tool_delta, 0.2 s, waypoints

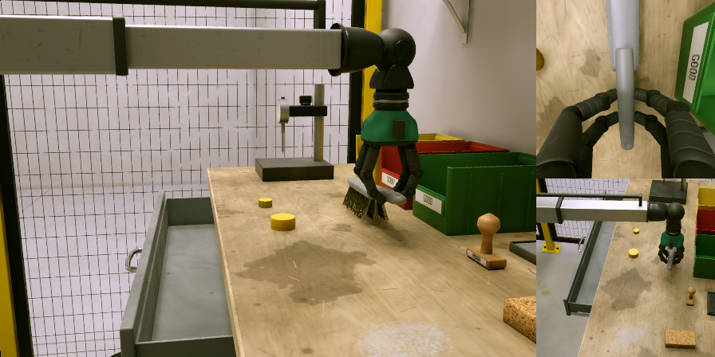R 209 203 857, 0 100 0, 99 0 11, 15, tips 18 -15 146, 18 16 146, -18 16 146, -18 -15 145. Camera 1178, 0 20 98, 100 0 0

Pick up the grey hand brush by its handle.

R488471499500501514485t500530483i500458472m500458473r500540474
